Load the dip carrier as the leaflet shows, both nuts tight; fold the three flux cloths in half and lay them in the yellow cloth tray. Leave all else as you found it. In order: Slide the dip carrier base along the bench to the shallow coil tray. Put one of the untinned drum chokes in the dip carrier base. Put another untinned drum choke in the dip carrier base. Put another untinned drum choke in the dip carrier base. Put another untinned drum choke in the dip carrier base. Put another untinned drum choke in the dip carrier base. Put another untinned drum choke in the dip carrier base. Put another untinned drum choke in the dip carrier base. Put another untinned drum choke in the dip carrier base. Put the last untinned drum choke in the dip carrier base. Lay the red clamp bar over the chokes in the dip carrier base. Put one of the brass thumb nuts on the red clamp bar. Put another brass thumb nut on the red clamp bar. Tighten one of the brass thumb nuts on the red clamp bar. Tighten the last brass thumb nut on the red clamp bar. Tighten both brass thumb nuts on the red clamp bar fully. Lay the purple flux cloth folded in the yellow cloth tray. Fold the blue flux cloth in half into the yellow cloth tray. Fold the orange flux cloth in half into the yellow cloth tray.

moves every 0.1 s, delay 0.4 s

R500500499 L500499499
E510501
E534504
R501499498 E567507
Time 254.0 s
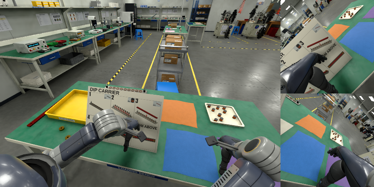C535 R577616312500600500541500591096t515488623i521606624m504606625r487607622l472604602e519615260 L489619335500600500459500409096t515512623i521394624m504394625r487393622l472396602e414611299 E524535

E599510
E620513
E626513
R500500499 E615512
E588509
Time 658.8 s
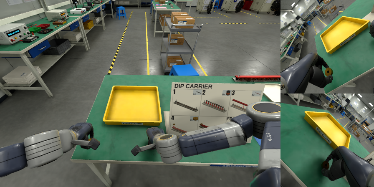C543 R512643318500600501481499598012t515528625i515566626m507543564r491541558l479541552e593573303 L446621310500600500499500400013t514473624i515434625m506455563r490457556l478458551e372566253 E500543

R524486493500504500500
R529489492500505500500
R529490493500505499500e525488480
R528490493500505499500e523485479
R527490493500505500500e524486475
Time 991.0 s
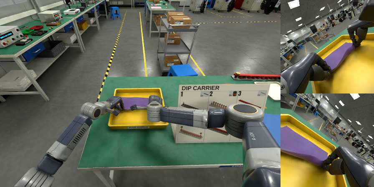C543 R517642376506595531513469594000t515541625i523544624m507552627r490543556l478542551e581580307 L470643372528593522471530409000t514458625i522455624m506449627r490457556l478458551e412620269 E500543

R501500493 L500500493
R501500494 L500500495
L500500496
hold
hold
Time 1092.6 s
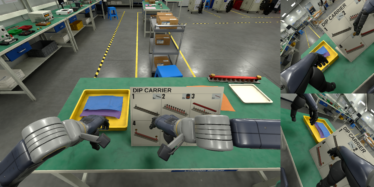C543 R519607307500600501449499586096t515488623i521606624m504606626r487607621l472604602e612556286 L461607309504600501484501401067t515494624i521412625m504412625r487411621l473410609e395605272 E500543

B505428502
B504428502
B504429501
B504431501
B504433501
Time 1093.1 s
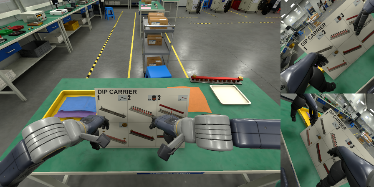C543 R519607307499600501449499586096t515488623i521606624m504606626r487607621l472604602e612556286 L461607309504600501484501401067t515494624i521412625m504412625r487411621l473410609e395605272 E500543

B504435501
B504437501
B504440501
B503444501
B503448501
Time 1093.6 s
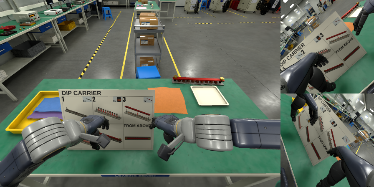C543 R519607307499600501449499586096t515488623i521606624m504606626r487607621l472604602e611556286 L461607308504600501484501401067t515494624i521412625m504412625r487411621l473410609e394605272 E500543

B503453501
B502457500
B502462500
B502467501
B502473501
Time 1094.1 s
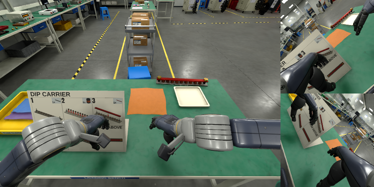C543 R518607307499600500449499586096t515488623i521606624m504606626r487607621l472604602e611556286 L461607308504600501484501401067t515494624i521412625m504412625r487411621l473410609e394605271 E500543

B501478500
B501484500
B501489500
hold
hold
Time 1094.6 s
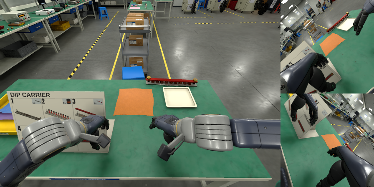C543 R518607307499600501449499586096t515488623i521606624m504606626r487607621l472604602e611556286 L461607308504600501484501401067t515494624i521412625m504412625r487411621l473409609e394605272 E500543

hold
hold
hold
hold
hold
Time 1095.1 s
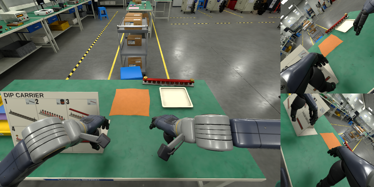C543 R518607307499600500449499586096t515488623i521606624m504606626r487607621l472604602e611556286 L461607308504600501484501401067t515494624i521412625m504412625r487411621l473409609e394605271 E500543

hold
hold
hold
hold
hold
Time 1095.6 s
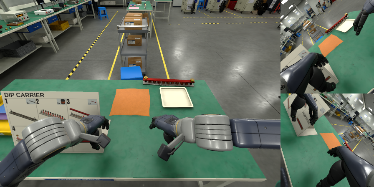C543 R519607307499600501449499586096t515488623i521606624m504606626r487607621l472604602e612556286 L461607308504600501484501401067t515494624i521412625m504412625r487411621l473409609e395605272 E500543

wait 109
R498501502500498500500
R496502506500497500500
R494503510500495500500
R491504514500493500500
R489506518500491500500
R488507521501489500500
R487507522501489500500e493503509
R487507521500489500500e491502511
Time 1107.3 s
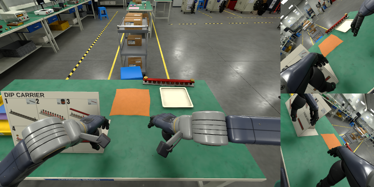C543 R517608310499600500445499583096t515488623i521606624m504606626r487607621l472604602e611557287 L461607309504600501484501401067t515494624i521412625m504412625r487411621l473410609e395605272 E500543

R487507522500489500500e491504511
R487508522500489501500e489504511
R487508522500489501500e489506511
R487507522501489500500
R487507522501489500500
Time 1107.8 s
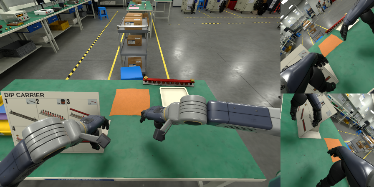C543 R510612322500600500429500571096t515488623i521606624m504606626r487607621l472604602e607559292 L461607308504600501484501401067t515494624i521412625m504412625r487411621l473410609e395605271 E500543

R487507522501489500500
R487508522500489500500
R487509522500489500500
R487511522501489501500
R487514523501489501500e479513512
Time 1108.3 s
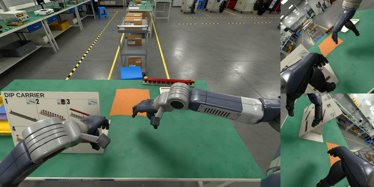C543 R503617335500600500416500554096t515488623i521606624m504606626r487607621l472604602e600562298 L461608308504600501484501401067t515494624i521412625m504412625r487411621l473410609e395605271 E500543

R487516523501489500500
R486516524501489500500
R486515524501489501500
R487515523501489501500
R487515523501489501500
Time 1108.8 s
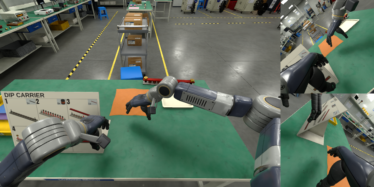C543 R496623348500600500406500535096t515488623i521606624m504606626r487607621l472604602e590569305 L461607308504600501484501401067t515494624i521412625m504412625r487411621l473409609e395605271 E500543

R487516524501489500500
R487516524501489500500
R488516522501490501500
R493518514501494501500
R498519505
